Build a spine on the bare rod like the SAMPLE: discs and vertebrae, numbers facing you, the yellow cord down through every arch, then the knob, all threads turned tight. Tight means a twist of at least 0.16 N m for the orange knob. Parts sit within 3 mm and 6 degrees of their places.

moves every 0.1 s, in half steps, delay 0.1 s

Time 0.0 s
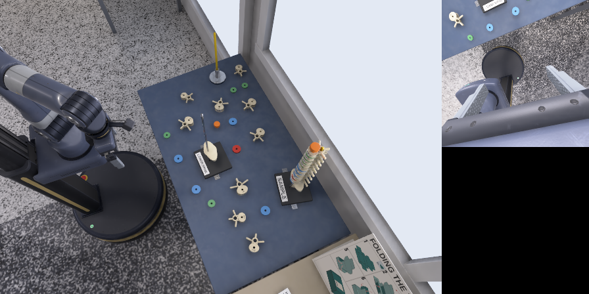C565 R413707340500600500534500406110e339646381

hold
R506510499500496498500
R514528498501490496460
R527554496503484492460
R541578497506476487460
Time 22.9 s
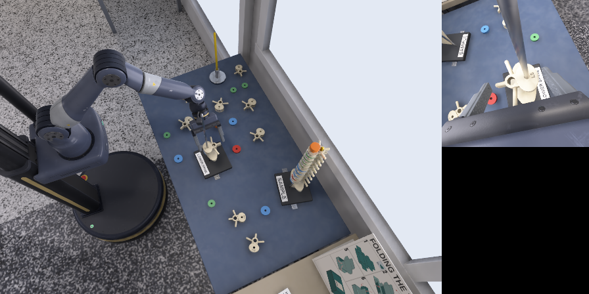C565 R481784381527575439409499458094e406683401

R464450533511456508500
R465470519513444510500
R464480508514440512500
R462484508512438512500
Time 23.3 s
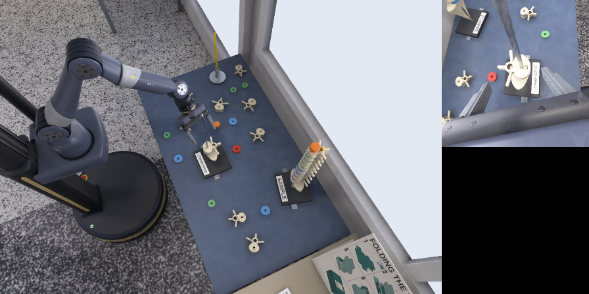C565 R474775387541581458430499429094e393668398

R462486508508438511500
R462488508506438511500
R464492508505442509500
R464494508503446507500
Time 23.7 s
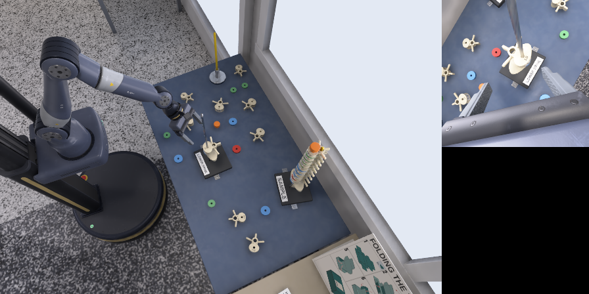C565 R466772388547587484468500405094e382659390

R462496510501448506500
R462498510499450504500
R462500512500450502500
R459502514500452500500
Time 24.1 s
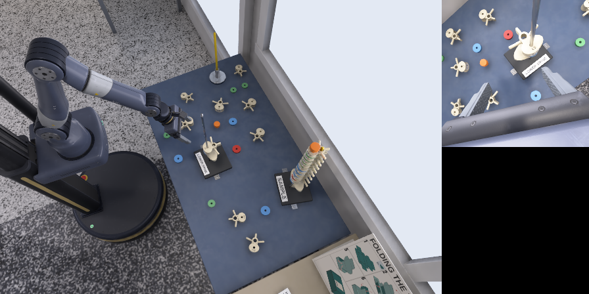C565 R458771390547588503506500400094e376655386

R459506516500454498500
R457508515501454496500
R455508517503454494500
R452510519505454493500
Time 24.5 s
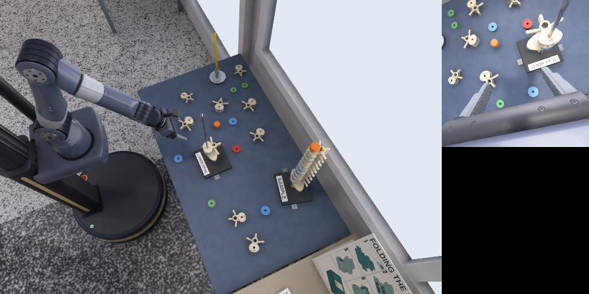C565 R449773393545587519539500408094e372654383

R452512521505454493500
R446518524508452489500
R439522527510450487500
R439522527512450488500
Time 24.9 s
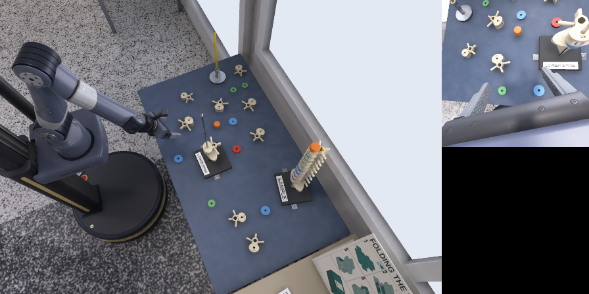C565 R437776398541583538568501427094e371653380

R443520527514452488500
R454518523512462490500
R467514515509474493500
R481508507507486497500
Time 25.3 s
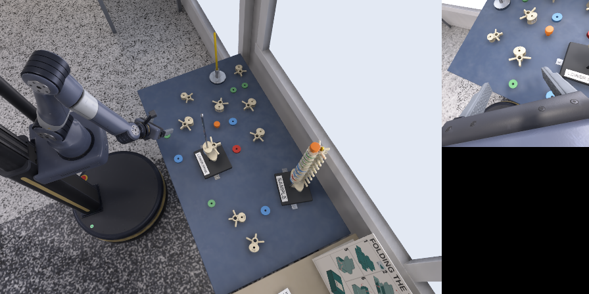C565 R426780403532576557587500451094e377656376

hold
R498500502500498500500
hold
hold
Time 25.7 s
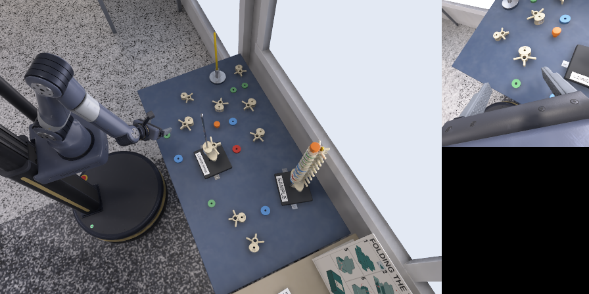C565 R425781404530574560589500455094e379658374

hold
B501499500
B503496497
B508489494
B514482490
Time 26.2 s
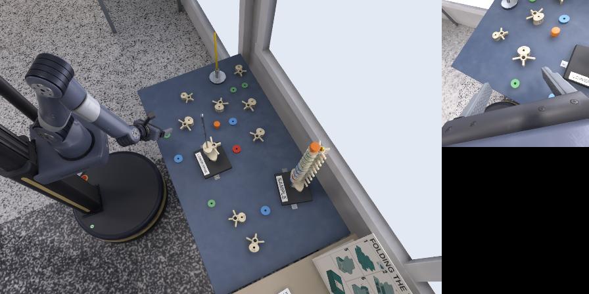C565 R426781403531574559589500454094e380658374

B520475486
B524469482
B527463480
B531458477
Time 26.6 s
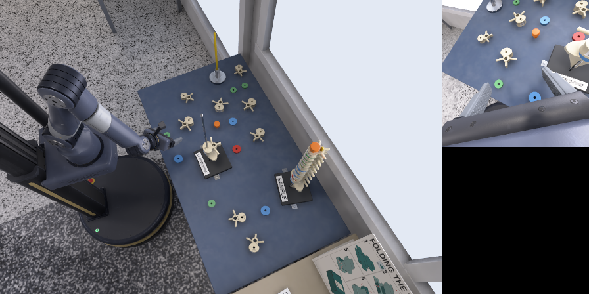C565 R439781390533574558587500450094e390658364

B535453474
R500500498 B537450472
B540447470
B541445469
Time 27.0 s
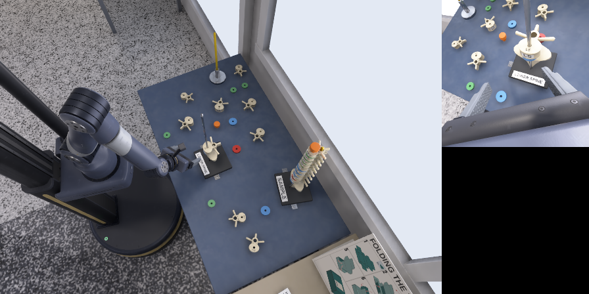C565 R461781366538574555583500444094e409658345

B542443468
B541443469
R498498500 B542443468
B541445469
